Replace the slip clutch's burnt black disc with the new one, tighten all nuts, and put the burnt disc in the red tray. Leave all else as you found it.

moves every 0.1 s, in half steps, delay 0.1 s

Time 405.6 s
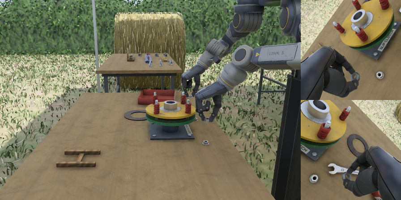C515 R547569543500600500400500492004t515533624i516559625m506544566r491541558l479539553e601527621 L549568460500600500590500457004t515468624i517442625m507456567r490460559l479461554e609511379

R465420474500536500500e375554411 L471428550m500500497l500499498
R448446463500536500500m500501498r500501499l500501499e369532402 L463454569r499499498e371498538
R428474448500532500500e379510400 L456482589e357512564
R415490436500530500500r500502499e396494404 L462506590t503485495m500499499r500499499l500499499e377524571
R412498433500530500500e411480413 L475522568e423526558
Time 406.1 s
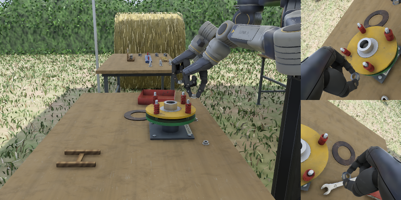C515 R531554533501600500403501524004t516533624i516560625m506545562r490542556l478541551e570538598 L539554478501600500590499457004t515468624i517441625m507456564r490459556l478459551e578506387

R414500433500530502500e424472418 L489522538
R414500433500528502500e437470419 L499510515r499498499
R427508444499524502500e457478432
R447520461499516502500
R471522480500508502500
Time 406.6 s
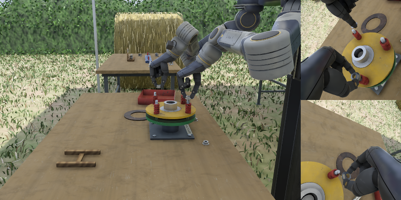C515 R509555516501600500412501548004t516533624i516560625m506545562r490543556l478541551e550532575 L536558485500600500590500457004t516467624i517441625m507455563r490457556l478458551e567510396

R489512497500504502500
hold
R502500501499500502500
hold
hold
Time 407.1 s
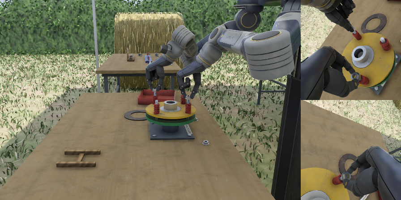C515 R506558515500600500414500551004t516533624i516560625m506545562r490543556l478541551e549532572 L536558485500600500590500457004t516467624i517441625m507455563r489457556l478458551e567510395

hold
hold
R501498504 L501498504
hold
hold
hold
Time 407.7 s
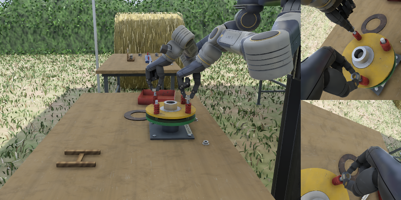C515 R506558515500600500414500551004t516533624i516560625m506545562r490543556l478541551e550532572 L536558486500600500590500457004t516467624i517441625m507455563r489457556l478458551e567510396

R504506499500502500500 L502506500500496500500
R506512499500504500500 L503512497500492500500
R506514501 L501512498500494500500
R504512501 L502512500
hold
